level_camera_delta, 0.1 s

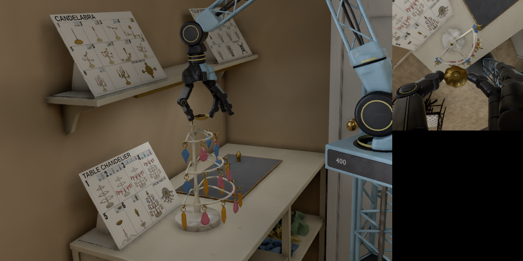R 2 343 1533, 4 100 1, 94 -4 34, 52, tips 0 -43 176, 30 95 177, 0 32 178, -30 94 177. Base. Camera 788, -1 26 97, 100 5 0

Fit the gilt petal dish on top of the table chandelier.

R484502492500504501485t500510498i500500500m500487497r500500500 B500500500
